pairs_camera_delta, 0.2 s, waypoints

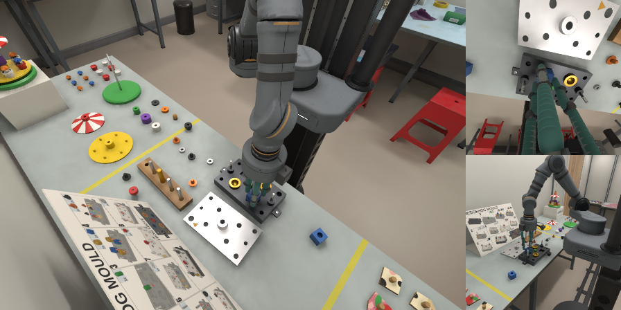R 64 114 669, -4 63 78, -96 20 -20, 38. Base. Camera 657, 3 -63 -78

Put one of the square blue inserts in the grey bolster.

position x=+0 y=+2 z=+2 rotation rx=-0.4 ry=+0.2 rz=-0.2 grip=-9
